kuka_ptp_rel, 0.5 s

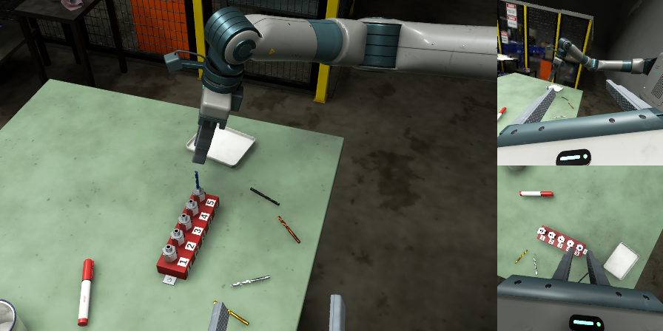R joints 73 14 -59 81 -121 99 33, 739 -32 182, 24 10 -97, 38 -93 -1, 34. L joints 9 42 27 118 -54 82 -21, 459 309 338, 23 -97 -7, -90 -24 36, 128. Torso joints 760. Camera 383 568 858, 27 -64 -72, -92 -39 0

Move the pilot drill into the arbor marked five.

R: PTP_REL {A1 3.66, A2 1.06, A3 -2.77, A4 0.64, A5 4.02, A6 -0.44, A7 1.91}
L: PTP_REL {A1 0.08, A2 0.05, A3 -0.03, A4 -0.02, A5 0.02, A6 -0.02, A7 0.06}
